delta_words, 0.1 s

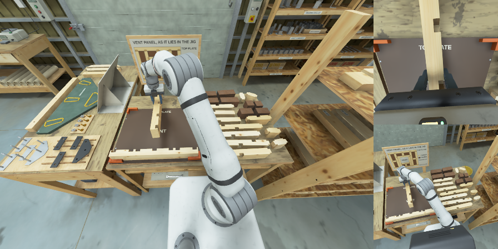R -191 553 619, 1 100 0, 99 -1 11, 37. Base. Head -2 52. Camera 718, 0 79 62, 100 0 0

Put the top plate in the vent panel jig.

R right 4 up 2 near 1 cw 18 close 11 B500500500 E500499
